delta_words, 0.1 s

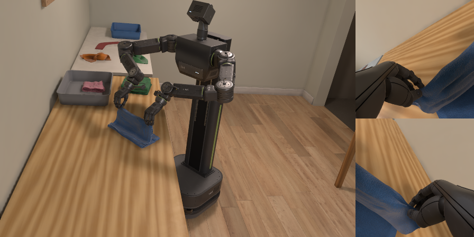R -240 840 1725, -7 100 -7, -69 -10 -72, 2, tips 14 37 102, 18 52 106, 3 52 105, -11 45 102, -23 46 92. L -71 840 1565, -6 100 -8, 68 10 72, 0, tips 15 -39 102, 24 -47 105, 4 -49 105, -10 -43 102, -23 -44 92. Base. Camera 964, 4 46 89, 100 -10 0

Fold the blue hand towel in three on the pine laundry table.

R right 3 down 2 away 3 tipaway 0 close 2t502521489i499483494m501491497r500499500l500500500 L right 3 down 2 away 4 tipaway 0t501478488i493514493m501508496r500499500l500500500
